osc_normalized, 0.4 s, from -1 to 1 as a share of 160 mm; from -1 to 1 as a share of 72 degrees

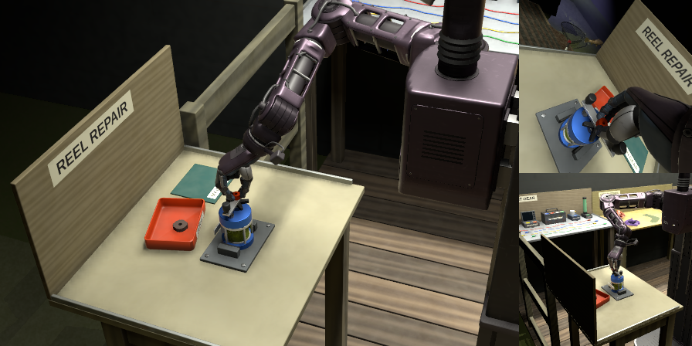R 472 -10 132, -1 0 -100, 91 42 -1, 10, tips 13 29 104, 21 49 105, 6 53 105, -8 34 52, -18 33 48. Base. Camera -98 1067 1075, 35 -73 -59, -92 -39 -6

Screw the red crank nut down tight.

[0.002, 0.001, -0.002, 0.002, 0.000, -0.648, 1.00, 0.000, 0.000, 0.000, 0.000, 0.000, 0.000, 0.000, 0.000, 0.000, 0.000, -0.002, -0.019, 0.003, 0.006, -0.007, 0.000, 0.000, 0.000]
